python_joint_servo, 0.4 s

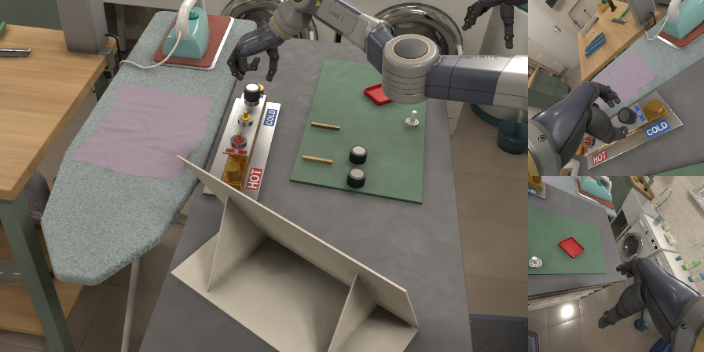R joints 47 69 -71 118 45 -97 55, 468 -160 200, 0 0 -100, 100 0 0, 96, tips 15 -12 123, 21 106 124, 4 106 125, -13 107 122, -28 104 102. L joints 23 85 -81 31 51 -65 52, 744 342 152, -1 -1 -100, -78 -62 1, 49, tips 15 -15 124, 24 -79 125, 6 -79 125, -10 -40 66, -22 -39 60. Torso joints 658. Base. Camera -121 1122 893, 54 -51 -67, -67 -74 3
right.servo_j([0.819, 1.196, -1.237, 2.066, 0.787, -1.698, 0.962])
right.gripper.move(0.096)
right.move_thumb(0.015, -0.012, 0.123)
right.move_index(0.021, 0.106, 0.124)
right.move_middle(0.004, 0.106, 0.125)
right.move_ring(-0.013, 0.107, 0.122)
right.move_little(-0.028, 0.104, 0.102)
left.servo_j([0.396, 1.478, -1.405, 0.534, 0.893, -1.142, 0.907])
left.gripper.move(0.049)
left.move_thumb(0.015, -0.015, 0.124)
left.move_index(0.024, -0.079, 0.125)
left.move_middle(0.006, -0.079, 0.125)
left.move_ring(-0.010, -0.040, 0.066)
left.move_little(-0.022, -0.039, 0.060)
torso.move(0.658)
base.move(0.000, 0.000, 0.000)

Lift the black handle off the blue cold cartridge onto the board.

right.servo_j([0.820, 1.195, -1.237, 2.067, 0.788, -1.697, 0.961])
left.servo_j([0.363, 1.408, -1.410, 0.460, 0.852, -1.051, 0.916])
left.move_little(-0.021, -0.039, 0.059)
